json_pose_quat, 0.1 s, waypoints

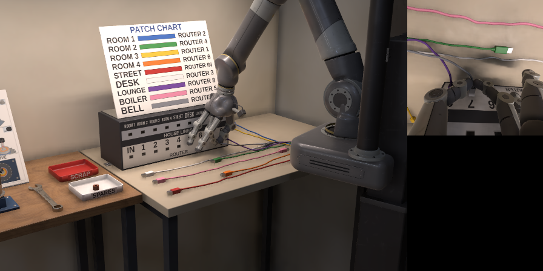R 541 -19 53, 20 -1 -98, 21 98 3, 0, tips 0 -17 175, 30 107 171, 0 5 177, -30 95 176. Base. Camera -508 1373 604, 60 -75 -29, -78 -62 0
{"arm": {"position": [0.541, -0.019, 0.053], "rotation": [0.099, 0.107, 0.989, 0.006], "gripper": 0.000, "thumb": [0.000, -0.017, 0.175], "index": [0.030, 0.107, 0.171], "middle": [0.000, 0.005, 0.177], "ring": [-0.030, 0.095, 0.176]}, "base": [0.000, 0.000, 0.000]}

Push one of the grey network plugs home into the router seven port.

{"arm": {"position": [0.540, -0.018, 0.053], "rotation": [0.106, 0.105, 0.989, 0.006], "thumb": [0.000, 0.014, 0.157], "index": [0.030, 0.106, 0.172], "middle": [0.000, -0.040, 0.143], "ring": [-0.030, 0.094, 0.176]}}
